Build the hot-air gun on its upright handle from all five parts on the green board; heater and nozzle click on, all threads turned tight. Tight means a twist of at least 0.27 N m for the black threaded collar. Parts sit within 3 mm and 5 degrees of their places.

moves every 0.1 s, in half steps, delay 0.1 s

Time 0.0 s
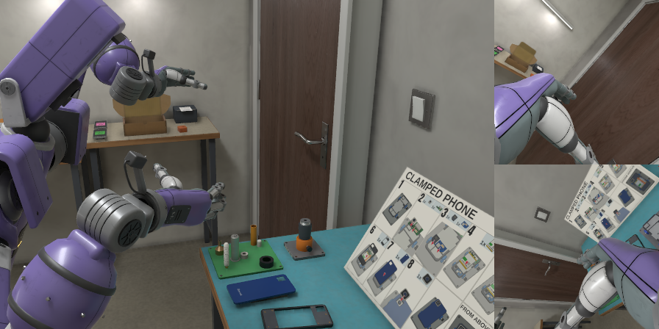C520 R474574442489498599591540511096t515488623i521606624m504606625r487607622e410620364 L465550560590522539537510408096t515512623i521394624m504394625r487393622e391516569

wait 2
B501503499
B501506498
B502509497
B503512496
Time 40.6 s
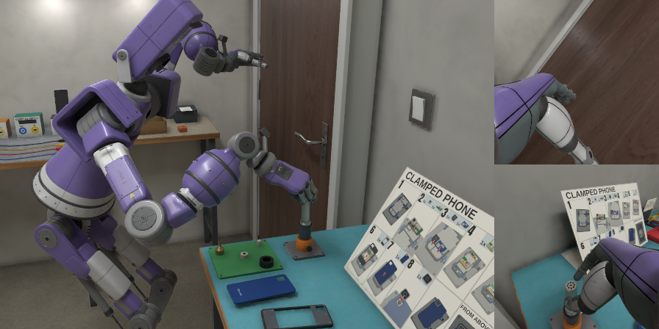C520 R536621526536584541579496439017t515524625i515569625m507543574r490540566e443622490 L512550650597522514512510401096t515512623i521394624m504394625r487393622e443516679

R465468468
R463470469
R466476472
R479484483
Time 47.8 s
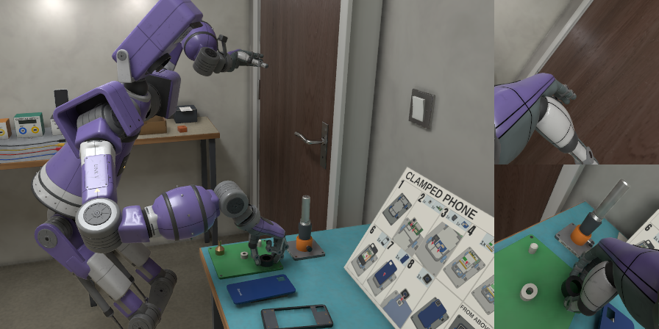C520 R512655508500600500591500542030t515523624i524569625m506568625r490541558e420614474 L512550650597522514512510401096t515512623i521394624m504394625r487393622e443516679

R514430509500492500500
R526416521500486500500
R538412529500478500500r500501499
R543408533500474500500
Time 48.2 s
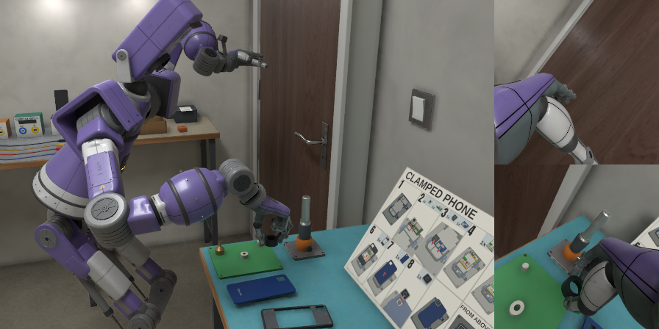C520 R516640511500600500587500549030t515523624i524569625m506568625r490542556e426611474 L512550650597522514512510401096t515512623i521394624m504394625r487393622e443516679

R543410533500474500500
R545410534500474500500
R547418535500476500500
R553430541501476498500
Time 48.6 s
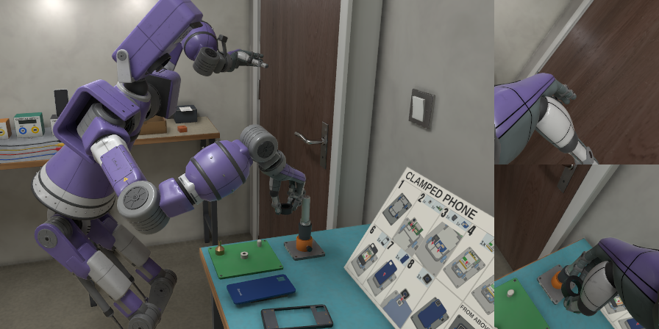C520 R525621518500600500576500565030t515523624i524569625m506568625r490543555e443607480 L512550650597522514512510401096t515512623i521394624m504394625r487393622e443516679

R556452545501478498500
R553484541500482500500
R544508532498486499500
R525522518
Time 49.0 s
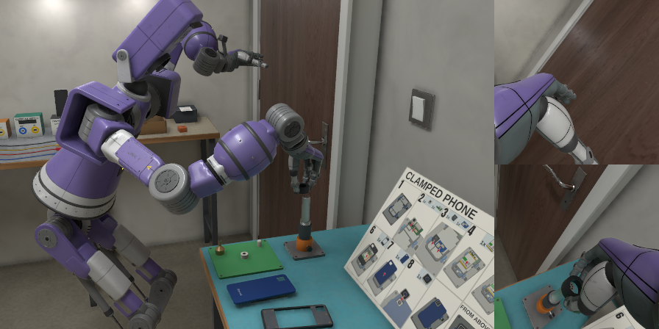C520 R536614527500600500566500576030t515523624i524569625m506568625r490543555e459600490 L512550650597522514512510401096t515512623i521394624m504394625r487393622e443516679

R508524507501498498500
R500518500
hold
hold
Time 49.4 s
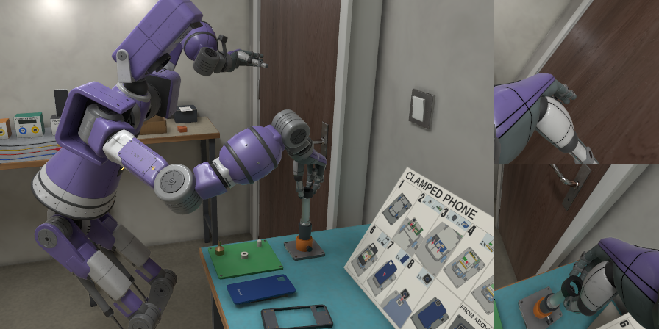C520 R538617528500600500564499577030t515523624i524569625m506568625r490543555e461601493 L512550650597522514512510401096t515512623i521394624m504394625r487393622e443516679

hold
R500502500
R498504499
R498506499
R500508500
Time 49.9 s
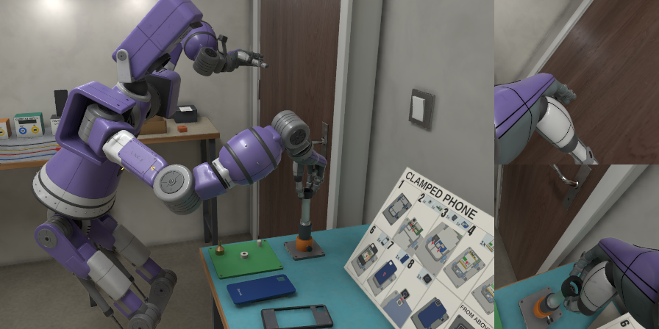C520 R538618528500600500564499577030t515523624i524569625m506568625r490543555e461601492 L512550650597522514512510401096t515512623i521394624m504394625r487393622e443516679

R500510500
R500510500
R500510500500496500500
R500510500500492500500
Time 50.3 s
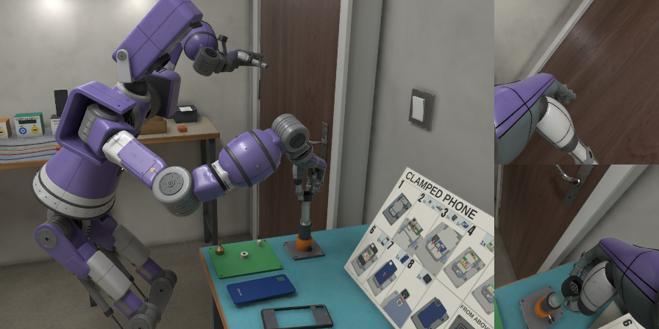C520 R538620528501600500564499577030t515523624i524569625m506568625r490543555e460602492 L512550650597522514512510401096t515512623i521394624m504394625r487393622e443516679

R500510500500486500500
R500508500500482500500
R502504501500478500500
R500504500500478500500
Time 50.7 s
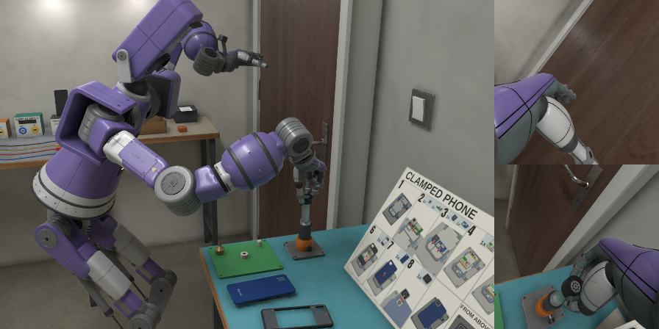C520 R538622528501600500555499583030t515523624i524569625m506568625r490543555e461602493 L512550650597522514512510401096t515512623i521394624m504394625r487393622e443516679

R500506500500476500500
R500506500500478500500
R500504500500486500500
R500500500t500514497
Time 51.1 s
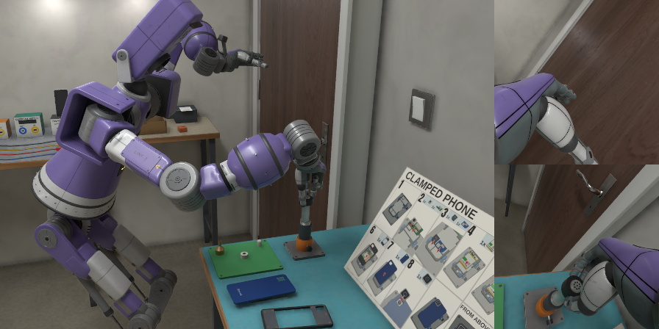C520 R538623528501600501541499591030t515523624i524569625m506568625r490543555e463601496 L512550650597522514512510401096t515512623i521394624m504394625r487393622e443516679

hold
hold
R500514500
R500528500
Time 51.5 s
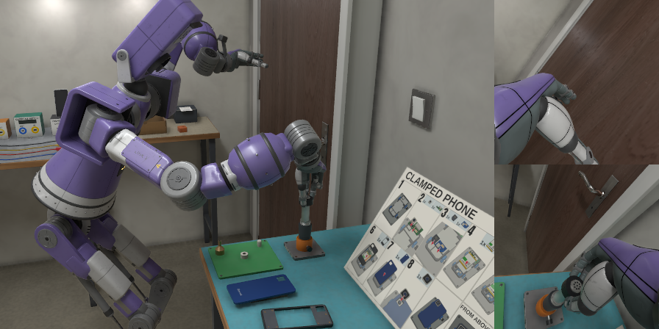C520 R538623528501600501540499592030t515523624i524569625m506568625r490543555e464601496 L512550650597522514512510401096t515512623i521394624m504394625r487393622e443516679

R500536500
R502536501
R500536500
R500534500e493510497
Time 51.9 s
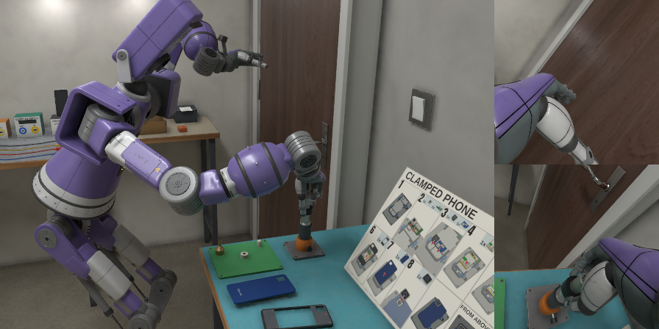C520 R538630528500600501540499592030t515523624i524569625m506568625r490543555e463604496 L512550650597522514512510401096t515512623i521394624m504394625r487393622e443516679

R500526500
R501518498500502500500
R500512500500508500500
R500506500500516500500
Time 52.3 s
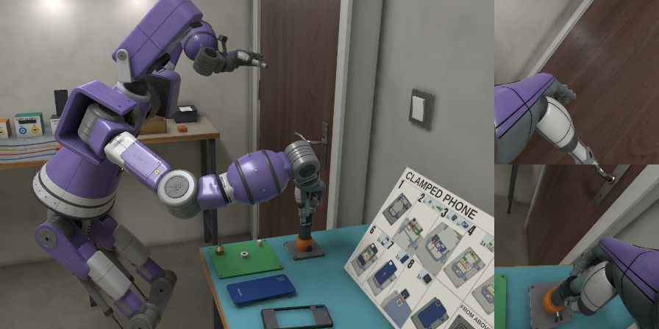C520 R538636528500600501541499591030t515523624i524569625m506568625r490543555e461606496 L512550650597522514512510401096t515512623i521394624m504394625r487393622e443516679

R497504501500526500500
R499502502500536500500
R500502500500552500500
R500502500500568500500
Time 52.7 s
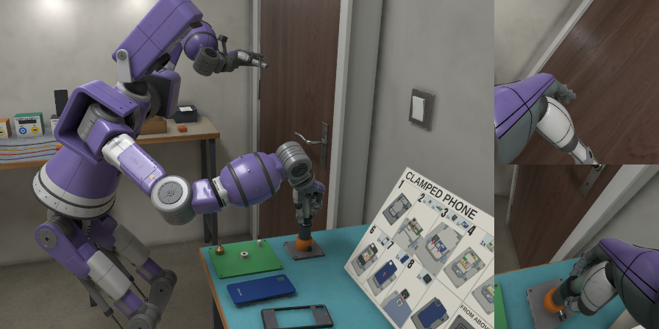C520 R538636528500600500560500580030t515523624i524569625m506569625r490543555e458609494 L512550650597522514512510401096t515512623i521394624m504394625r487393622e443516679

R498502499500584500500
R498500499500598500500
R498500499500602500500
R498500499502602501500
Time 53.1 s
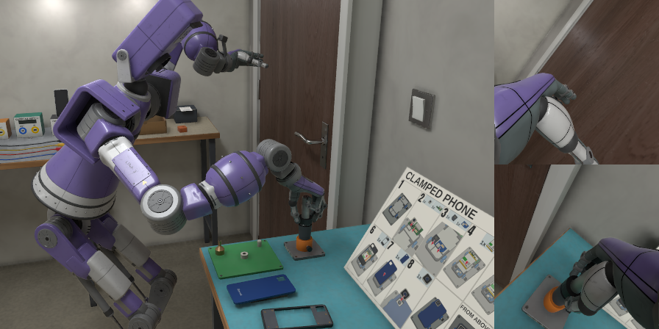C520 R538637528500600500596500529030t514524624i524569625m506569625r490543555e452613490 L512550650597522514512510401096t515512623i521394624m504394625r487393622e443516679

R500500500502604501500
R500500500499602502500t502513497m500491496
R500500500499604502500
R500500500499602502500e551498569
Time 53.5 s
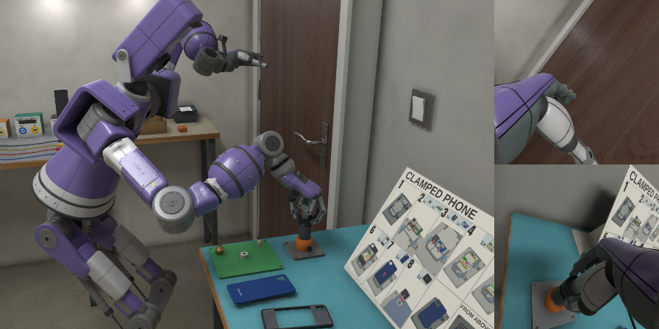C520 R538637528500600501590500456030t515524624i524569625m507568625r490543555e456617498 L512550650597522514512510401096t515512623i521394624m504394625r487393622e443516679

R497498501497584501500
R499498502497564501500e536480541
R500498504499556502500e540432502
R500500504501556503500e546388481
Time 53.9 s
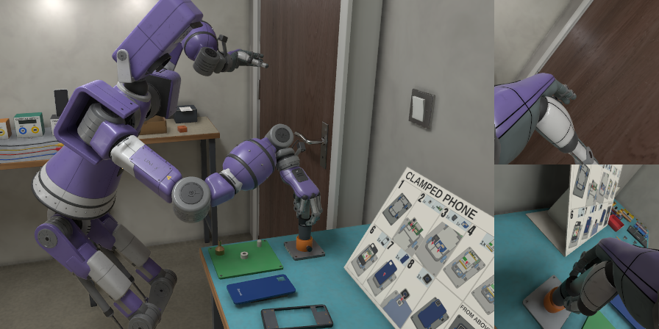C520 R538637528501600500551500414030t515524624i524569625m507569625r490543555e465616510 L512550650597522514512510401096t515512623i521394624m504394625r487393622e443516679

R497502501501568503500e548374497
R497500501501582503500e549384529
R498500499499592502500e546404558
R500500500500598500500e538428579
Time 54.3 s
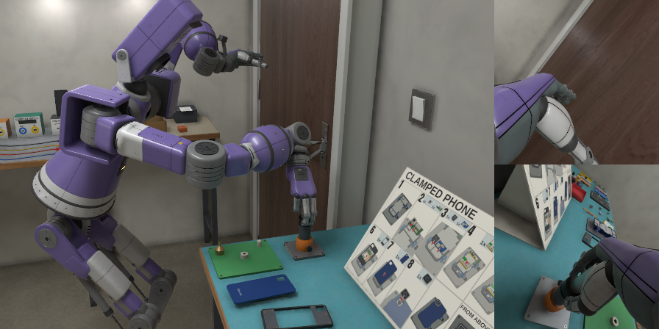C520 R538637528500600500501500400030t515524624i524569625m507569624r490543555e475592510 L512550650597522514512510401096t515512623i521394624m504394625r487393622e443516679

R500500500500594500500e530452589
R500500500500580500500e522476590
R500498500500552500500m499493498
hold
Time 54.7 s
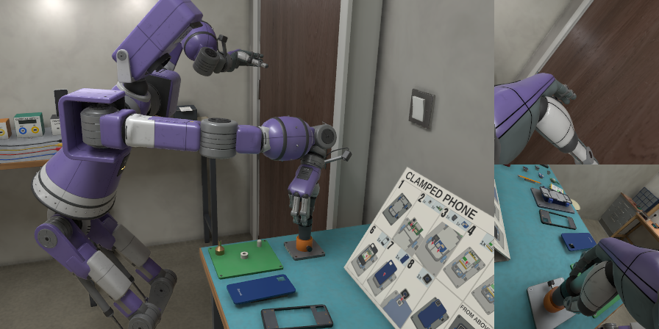C520 R538637528500600500442500419030t515523624i524568625m507568624r490543555e481581528 L512550650597522514512510401096t515512623i521394624m504394625r487393622e443516679

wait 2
Rt501508499i499495499m500496499
Rt500501500i500499500m500499500
Rt500499500i500501500m500501500
R500500500500494500500t500499500i500502500m500502500
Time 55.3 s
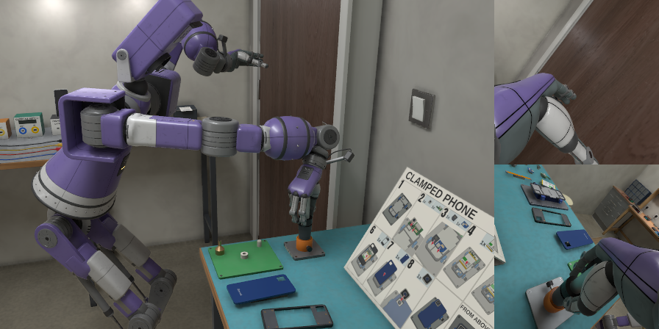C520 R538637528500600500439500421032t516522624i524569625m506569625r490543555e482581531 L512550650597522514512510401096t515512623i521394624m504394625r487393622e443516679

R500500500500472500500t500499500i500502500m500502500
R500500500500446500500t500498500i500503500m500503500e488478436
R500500500500422500500t500495500i500506500m500506500r500499503e482462423
R498500499502406501500r500499505
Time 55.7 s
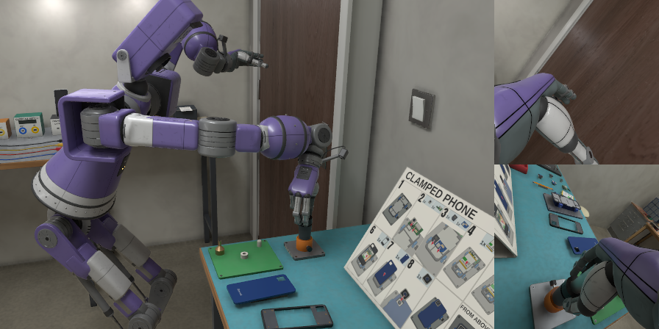C520 R538637528500600499462500407037t515520624i524572625m506572625r490543555e481579524 L512550650597522514512510401096t515512623i521394624m504394625r487393622e443516679

R498500499502400501500m500504500r500499505e468462415
R497502501502400501500r500499506
R499500502500400500500i500501500r500499505
R499498502500400500500r500499505
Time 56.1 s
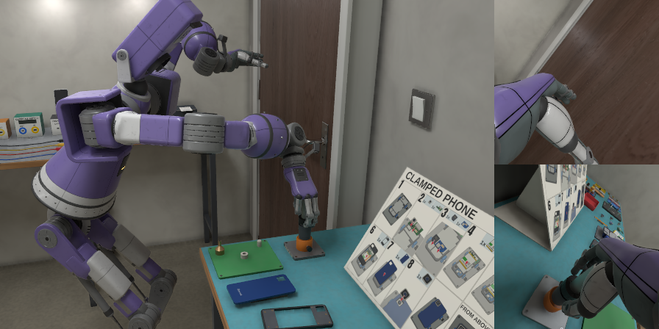C520 R538637528500600500533500406045t515516624i524577625m506576625r490541562e474572507 L512550650597522514512510401096t515512623i521394624m504394625r487393622e443516679

R499500502502400501500m500501500
R500500500502400501500
R500498500500400500500e442498433
R500498500501402498500
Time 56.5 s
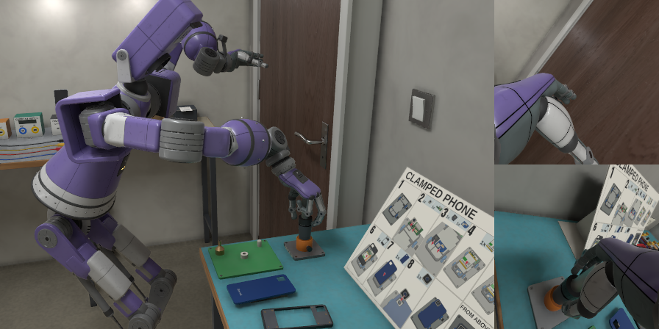C520 R538637528500600499588500453046t515516624i524577625m506577625r490540566e464571491 L512550650597522514512510401096t515512623i521394624m504394625r487393622e443516679

R500500500503404499500
R501502498502410501500e468504471
R503500499502418501500
R504498500502424501500
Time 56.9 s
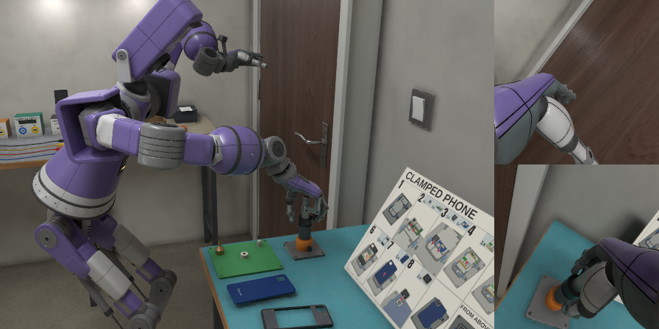C520 R538637528500600499598500519046t515516624i524577625m506577625r490540566e455571482 L512550650597522514512510401096t515512623i521394624m504394625r487393622e443516679

R503500499500424500500
R503500499501424498500e509548505
R500500500501420498500e518566515
R500502500500422500500t500505500i500495500m500496500
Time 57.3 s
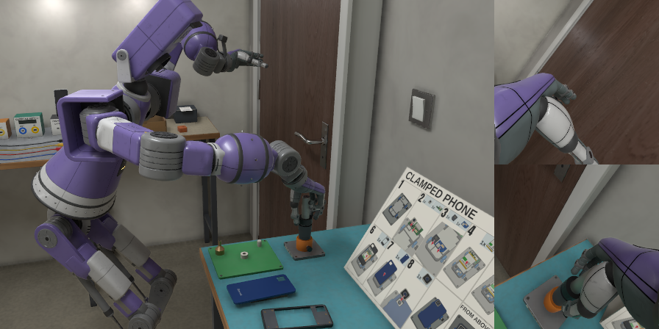C520 R538637528500600500573500568046t515516624i524577625m506577625r490540566e455577481 L512550650597522514512510401096t515512623i521394624m504394625r487393622e443516679

R500502500500428500500
R500500500500446500500t499505500i500495500m500496500
R500500500500474500500t499504500i500495500m500496500
Rt500504500i500495500m500496500
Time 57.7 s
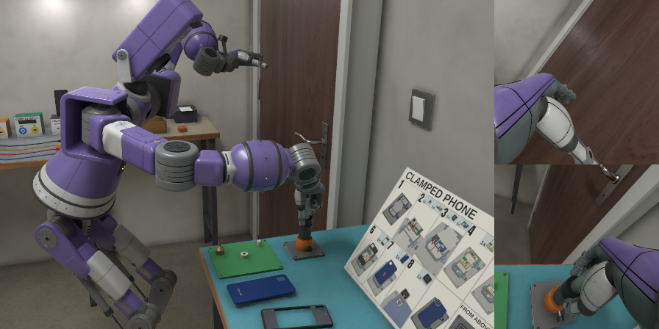C520 R538637528500600501536499593037t515521624i524572625m506573625r490540566e461585488 L512550650597522514512510401096t515512623i521394624m504394625r487393622e443516679

Rt500499500i500495500m500496500
R500500500498518499500i499500500m500496500
R500500500498548499500t500504500i499498500m500499500
R499500497500570500500t501511498i499496499m500498499r500500498
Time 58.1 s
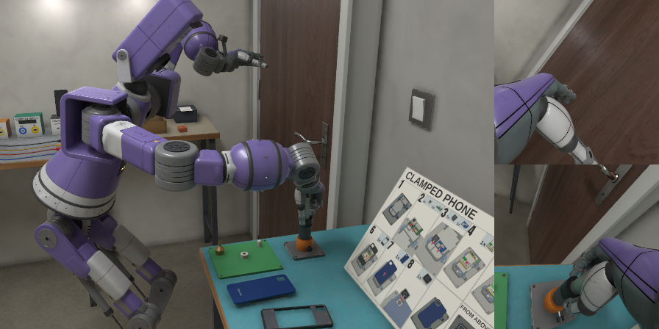C520 R538637528500600500544500590034t515520625i524569626m506569625r490540566e461585487 L512550650597522514512510401096t515512623i521394624m504394625r487393622e443516679

R499500497500578500500t501515497i499493498m500495498r500500497
R500500500500580500500t501514497i499492498m500493498e471468474
R499500502501580498500t501513497i499490498m500492498r500500497
R497500501502580501500r500500497
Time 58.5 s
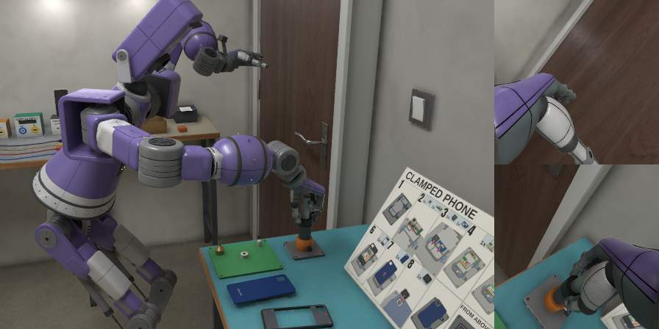C520 R538637528500600499585501552030t515525624i524569625m506570625r490540563e454580481 L512550650597522514512510401096t515512623i521394624m504394625r487393622e443516679

R498500499502582501500
R500500500500590500500r500500497
R500500500500600500500
R500500500500606500500
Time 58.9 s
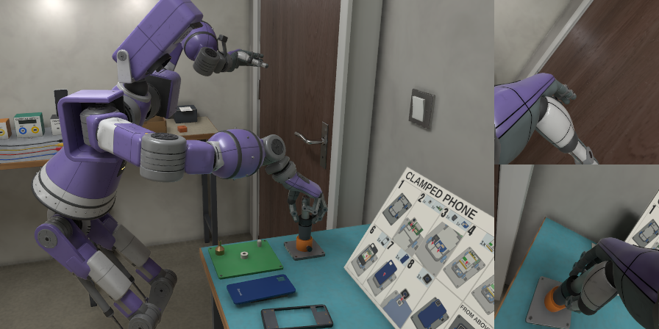C520 R538637528500600500600500493030t514525624i524569626m506570625r490540560e455577481 L512550650597522514512510401096t515512623i521394624m504394625r487393622e442516679

R500500500500612500500t502513497r500501498
R500500500499610502500e562504573
R498500499499610502500
R498500499499612502500t502514497r500501498
